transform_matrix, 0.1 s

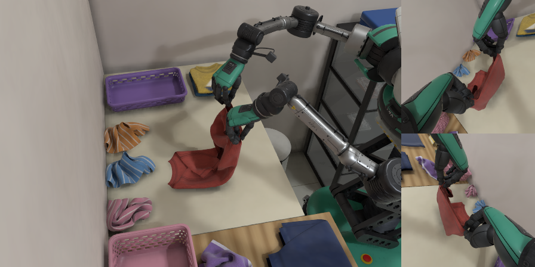R 644 -146 978, -4 -1 -100, 85 53 -4, 0, tips 15 46 122, 22 55 125, 4 53 124, -13 50 122, -28 52 109. L 653 16 981, 0 0 -100, -85 53 0, 0, tips 15 -39 125, 20 -52 126, 4 -48 126, -13 -47 122, -27 -49 109. Base. Camera 921 792 1772, -14 -71 -69, -98 19 0
right matrix: -0.527 0.849 -0.039 0.644 0.850 0.527 -0.014 -0.146 0.009 -0.041 -0.999 0.978; gripper: 0.000; thumb: 0.015 0.046 0.122; index: 0.022 0.055 0.125; middle: 0.004 0.053 0.124; ring: -0.013 0.050 0.122; little: -0.028 0.052 0.109
left matrix: -0.532 -0.847 0.004 0.653 -0.847 0.532 0.002 0.016 -0.004 -0.002 -1.000 0.981; gripper: 0.000; thumb: 0.015 -0.039 0.125; index: 0.020 -0.052 0.126; middle: 0.004 -0.048 0.126; ring: -0.013 -0.047 0.122; little: -0.027 -0.049 0.109
base: 0.000 0.000 0.000

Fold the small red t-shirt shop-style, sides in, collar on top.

right matrix: -0.527 0.849 -0.030 0.641 0.850 0.527 -0.007 -0.145 0.009 -0.029 -1.000 0.976; thumb: 0.017 0.055 0.118; index: 0.021 0.047 0.122; middle: 0.004 0.052 0.123; ring: -0.013 0.051 0.122
left matrix: -0.532 -0.847 0.016 0.650 -0.847 0.532 -0.004 0.017 -0.005 -0.016 -1.000 0.979; thumb: 0.017 -0.059 0.118; index: 0.020 -0.039 0.121; middle: 0.005 -0.042 0.123; ring: -0.013 -0.048 0.122; little: -0.027 -0.050 0.109
